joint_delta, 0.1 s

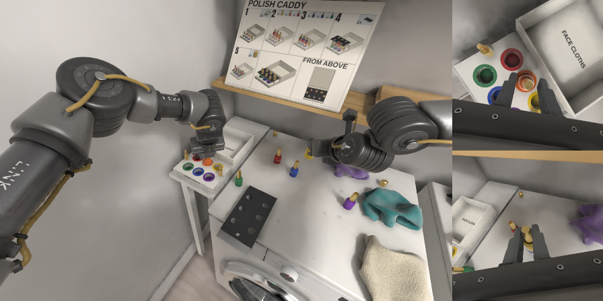R joints 112 51 -115 131 -60 -49 -18, 584 -308 180, 83 -1 -56, -1 -100 0, 15. L joints 104 -6 -125 70 -59 0 -1, 677 41 67, 43 9 -90, 19 -98 0, 35. Torso joints 708. Base. Head -3 41. Camera 134 -5 561, 75 -4 -66, -5 -100 0

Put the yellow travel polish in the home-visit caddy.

R501500500501499499502496 L513504507507492507500500 B500500500 E500500
